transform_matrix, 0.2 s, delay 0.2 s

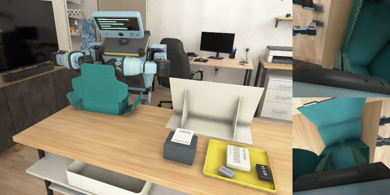R 520 -108 885, 1 0 -100, -100 4 -1, 63. L 444 -16 862, -1 -20 -98, 100 -5 0, 3. Base. Camera 1619 528 1350, -90 -22 -37, -24 97 1
right matrix: -0.036 -0.999 0.013 0.520 -0.999 0.036 0.000 -0.108 -0.001 -0.013 -1.000 0.885; gripper: 0.063
left matrix: 0.046 0.999 -0.012 0.444 0.978 -0.048 -0.202 -0.016 -0.202 -0.003 -0.979 0.862; gripper: 0.003
base: 0.000 0.000 0.000

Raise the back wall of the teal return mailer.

right matrix: -0.036 -0.999 0.007 0.520 -0.999 0.036 -0.001 -0.109 0.001 -0.007 -1.000 0.876
left matrix: 0.053 0.998 -0.015 0.445 0.978 -0.055 -0.202 -0.015 -0.203 -0.004 -0.979 0.862; gripper: 0.026
